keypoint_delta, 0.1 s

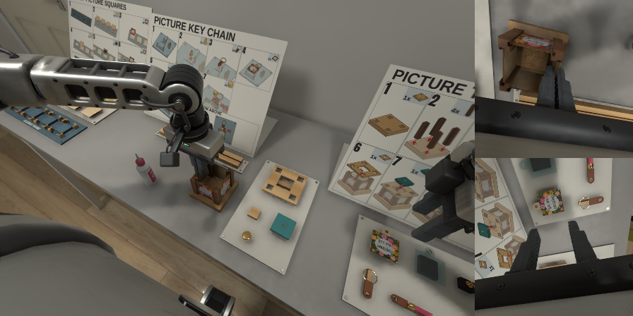R 294 320 139, -1 100 0, -49 0 -87, 40. L -85 396 297, 0 100 0, -87 0 49, 2. Base. Head 25 50. Camera 461, 0 77 64, 100 0 0

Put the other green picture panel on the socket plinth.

R500500500 L500505500504500498496500502 B500500500 E500500
